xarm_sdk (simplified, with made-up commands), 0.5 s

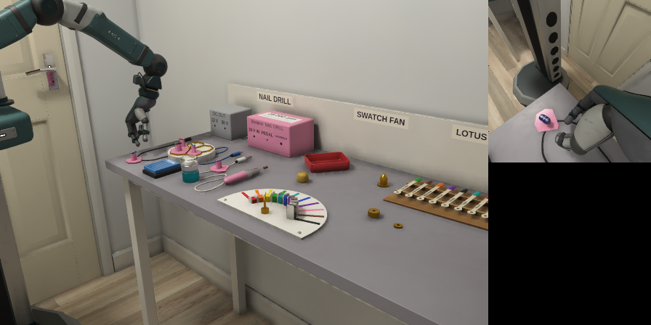R 149 504 854, 56 -21 -80, -81 -34 -48, 9, tips 15 30 124, 15 64 125, 7 44 74. Base. Camera 1437 -191 1273, -71 62 -34, 67 74 -5
arm.set_servo_cartesian([148.7, 504.4, 854.1, -148.9, -21.2, -79.8])
arm.set_gripper_position(82)
arm.move_thumb(15.4, 29.7, 123.9)
arm.move_index(15.1, 64.1, 125.2)
arm.move_middle(6.7, 43.8, 73.6)
base.move(0.0, 0.0, 0.0)

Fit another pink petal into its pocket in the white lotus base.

arm.set_servo_cartesian([152.6, 496.9, 850.2, -148.9, -21.1, -80.2])
arm.set_gripper_position(87)
arm.move_thumb(15.3, 29.8, 123.9)
arm.move_index(15.0, 63.6, 125.1)
arm.move_middle(6.6, 43.9, 73.8)
